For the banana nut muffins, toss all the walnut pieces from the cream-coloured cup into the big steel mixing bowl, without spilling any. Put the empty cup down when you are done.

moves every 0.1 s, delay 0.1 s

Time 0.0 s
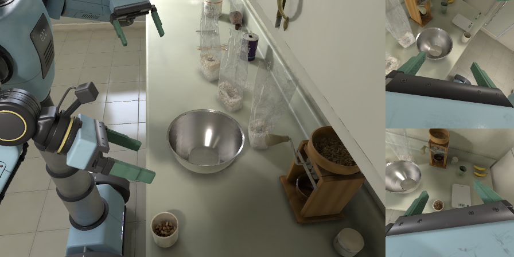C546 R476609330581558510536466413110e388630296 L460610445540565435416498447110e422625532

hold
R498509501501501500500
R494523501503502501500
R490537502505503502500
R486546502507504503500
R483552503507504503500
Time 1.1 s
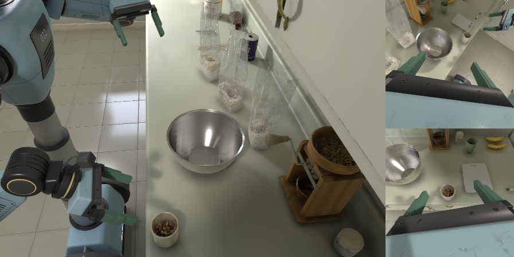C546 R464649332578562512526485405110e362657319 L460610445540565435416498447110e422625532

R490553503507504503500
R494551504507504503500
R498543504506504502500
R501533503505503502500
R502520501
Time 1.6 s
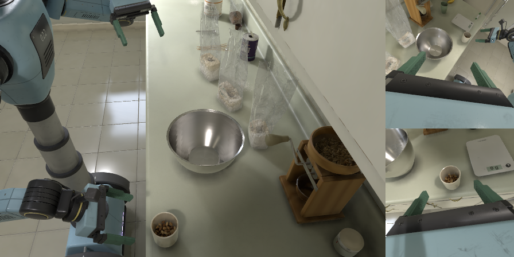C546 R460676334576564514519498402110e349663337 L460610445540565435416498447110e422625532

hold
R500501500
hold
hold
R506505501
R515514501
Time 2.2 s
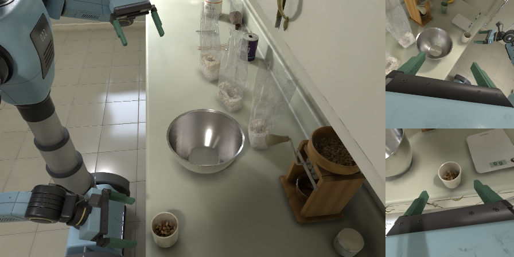C546 R460679334575564514519500402110e348664338 L460610445540565435416498447110e422625532

R523520502
R527523503
R528524504
R528523505
R525521505
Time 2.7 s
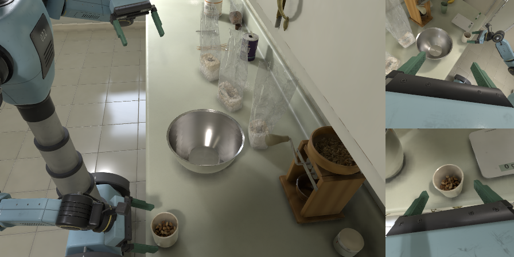C546 R474691336575564515519500402110e359668340 L460610445540565435416498446110e422625532

R521518504
R517514503
R512510502
R507506501
hold
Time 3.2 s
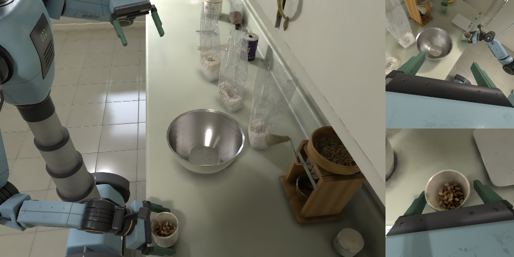C546 R483699338575564515519500402110e369671342 L460610445540565435416498446110e422625532

hold
R500500500500501500460
R500500500500501500460
R500499500500500500460
R500500500500500500467
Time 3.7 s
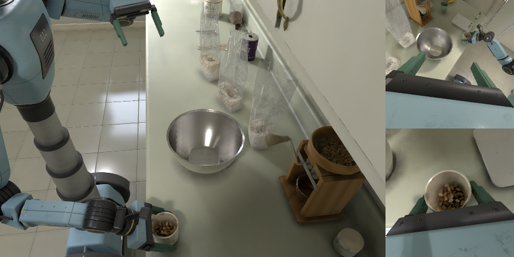C546 R484699338575564514518500402085e370671343 L460610445540565435416498447110e422625532

hold
hold
hold
hold
hold
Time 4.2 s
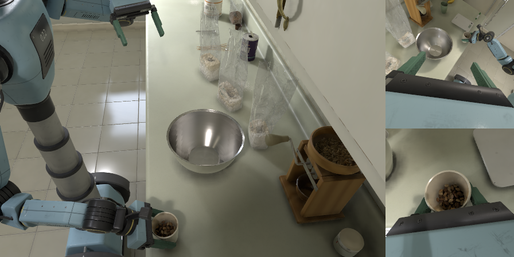C546 R484699338575564514518500402074e370671343 L460610445540565435416498447110e422625532

R500491500
R500479501
R502465502
R503457505500499499500
R505452510500498499500
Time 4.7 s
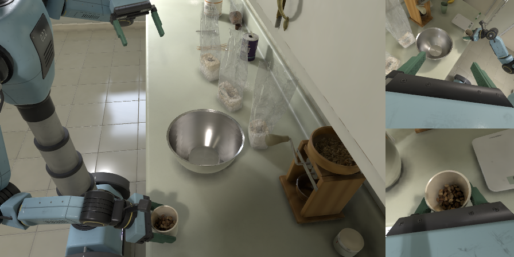C546 R484691338575564514518500402074e371671341 L460610445540565435416498447110e422625532

R509451516500497500500
R513455523500497500500
R516460529500496500500
R519467535500495500500
R521474540500495500500e540498511
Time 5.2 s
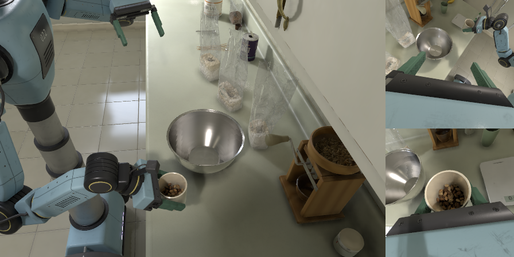C546 R491665350575564518524500403074e385669337 L460610445540565435416498446110e422625532

R523481543500495500500e539498517
R524486545500494500500e537497518
R525491545499492499500
R525495546497490497500
R524498544493489496500
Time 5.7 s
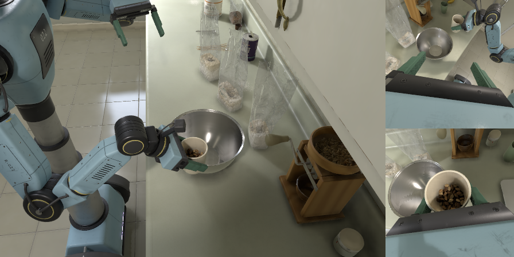C546 R504657374572564527536498407073e406668345 L460610445540565435416498446110e422625532

R522500541490487495500
R520501537490487494500
R518503533490487493500e516494510
R516503531489487493500e515494510
R516503530488487493500
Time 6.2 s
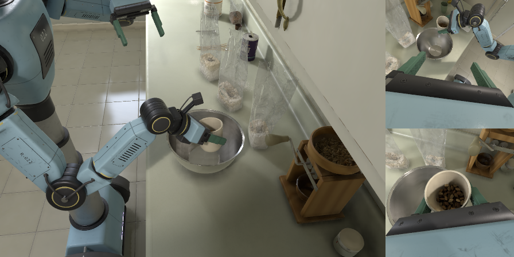C546 R515658395571562532556477420073e418664351 L460610445540565435416498446110e422625532

R515504527488488493500
R513504524489489494500
R510503519492491495500
R508502514494494496500
R504501508497497498500
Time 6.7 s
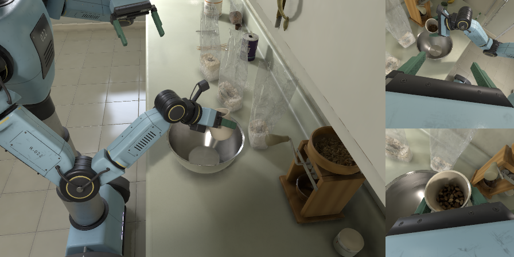C546 R523660408572561534566457438073e426659354 L460610445540565435416498446110e422625532

R501499502499499499500
hold
hold
hold
hold
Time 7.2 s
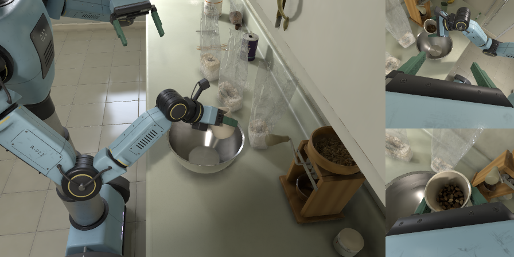C546 R523660409572560534566455440074e427659355 L460610445540565435416498447110e422625532

R501500500496495497500
R502501499492490494500
R503501499490488492500
R503500499490487491500
R503499500490487491500
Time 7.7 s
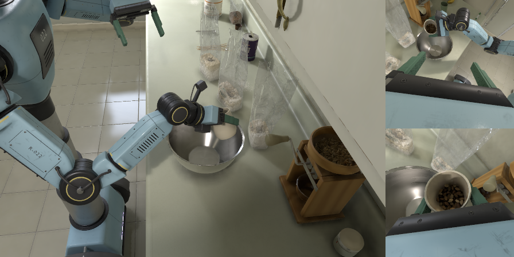C546 R524661409572558538569442456074e427657351 L460610445540565435416498447110e422625532

R503499500490488490500
R503499501490488490500
R503499501490488490500
R503499500490488489500
R503499501490488489500
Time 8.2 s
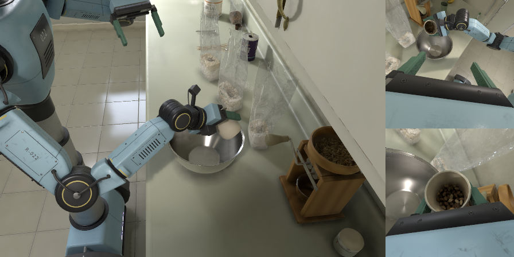C546 R526660410573552544563424485073e429653344 L460610445540565435416498447110e422625532

R503498501491489489500
R503497502491489488500
R502498502491489488500
R502497502491490487500
R502496502492490487500
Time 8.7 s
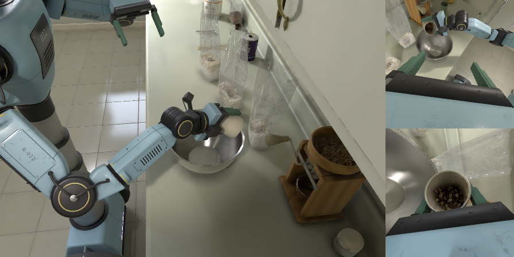C546 R528659411574544551545411511073e430649337 L460610445540565435416498447110e422625532

R501496502492490487500
R501496502492490486500
R501496502492491486500
R501496503492491486500
R500496503492492485500
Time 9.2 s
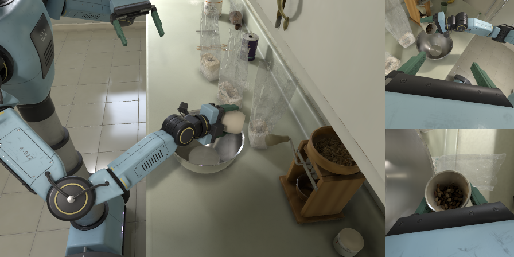C546 R529658412574533559517407532073e431645332 L460610445540565435416498447110e422625532

R500495503493492485500
R500495502493492485500
R500494502493493484500
R499495503493494484500
R498494503494494484500
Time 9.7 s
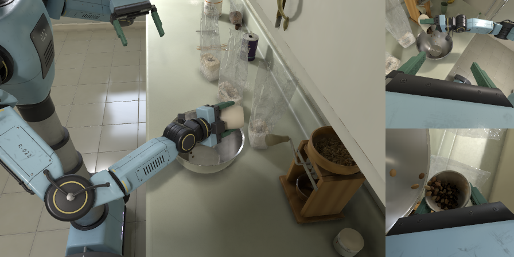C546 R529655413573520566484412545073e432641329 L460610445540565435416498447110e422625532

R498493503494494483500
R497493502495495483500
R497493502495495483500
R497494502495496483500
R497492502496496482500e501499501
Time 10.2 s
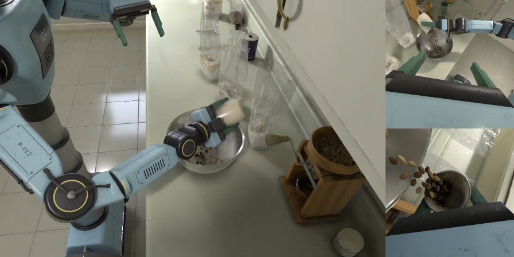C546 R528652415570505572453427550073e433639327 L460610445540565435416498447110e422625532

R497493502497497484500e502499501
R498494501497498487500e501500501
R498498501498499493500e500501501
hold
hold
